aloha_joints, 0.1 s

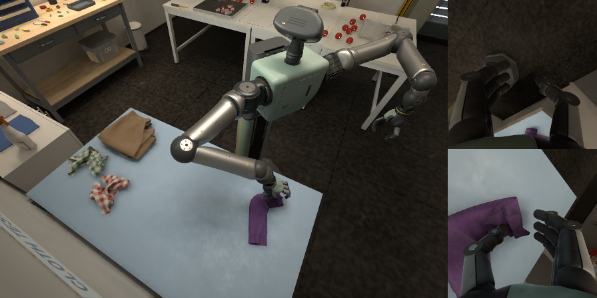R joints 89 75 -114 134 -44 -10 72, 387 -203 861, 17 43 -89, 34 82 46, 45, tips 0 -35 145, 23 27 147, 0 27 147, -23 28 147. L joints 146 73 -143 121 -84 12 -62, 406 420 994, 0 0 -100, 97 -23 0, 43, tips 0 31 145, 23 -30 146, 0 -30 147, -23 -30 147. Torso joints 727. Base. Camera 649 -659 1824, -53 29 -80, 48 88 0
[2.545, 1.278, -2.501, 2.107, -1.464, 0.216, -1.082, 0.34, 0.000, 0.031, 0.145, 0.023, -0.030, 0.146, 0.000, -0.030, 0.147, -0.023, -0.030, 0.147, 1.553, 1.305, -1.988, 2.332, -0.770, -0.172, 1.263, 0.35, 0.000, -0.035, 0.145, 0.023, 0.027, 0.147, 0.000, 0.027, 0.147, -0.023, 0.028, 0.147, 0.727, 0.000, 0.000, 0.000]

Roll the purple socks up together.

[2.546, 1.279, -2.501, 2.107, -1.464, 0.216, -1.082, 0.35, 0.000, 0.031, 0.145, 0.023, -0.030, 0.146, 0.000, -0.030, 0.146, -0.023, -0.029, 0.146, 1.654, 1.144, -2.007, 2.333, -0.937, -0.196, 1.474, 0.32, 0.000, -0.030, 0.145, 0.023, 0.028, 0.146, 0.000, 0.028, 0.147, -0.023, 0.028, 0.147, 0.727, 0.000, 0.000, 0.000]
